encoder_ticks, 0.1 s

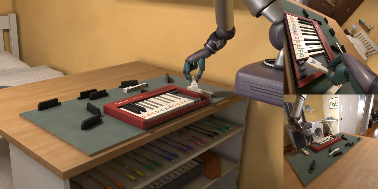R joints -13 46 -44 123 -80 -58 40, 446 -62 94, 0 0 -100, 80 60 0, 7, tips 15 35 124, 24 57 126, 7 58 125, -10 43 56, -22 42 51. Torso joints 727. Base. Camera -355 1107 496, 65 -69 -32, -72 -69 3
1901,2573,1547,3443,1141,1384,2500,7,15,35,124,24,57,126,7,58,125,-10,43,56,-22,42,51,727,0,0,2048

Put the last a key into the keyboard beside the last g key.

1889,2598,1571,3354,968,1290,2422,0,17,49,120,22,49,123,5,53,122,-10,44,55,-21,41,52,727,0,0,2048
